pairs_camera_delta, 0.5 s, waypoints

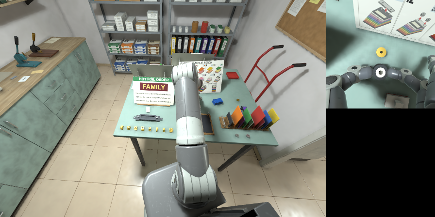R 237 -91 1164, 3 31 95, 97 -24 4, 28, tips 0 -27 158, 30 108 169, 0 24 160, -30 108 169. Base. Head -20 50. Camera 865, 0 -64 -77

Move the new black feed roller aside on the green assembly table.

position x=-10 y=-18 z=-102 rotation rx=-0.1 ry=+3.4 rz=+5.5 grip=-15 thumb thumb_x=+0 thumb_y=+2 thumb_z=-1 index index_x=+0 index_y=-2 index_z=+1 middle middle_x=+0 middle_y=-4 middle_z=-2 ring ring_x=+0 ring_y=-2 ring_z=+1 | head pan=+0.1 tilt=+0.0
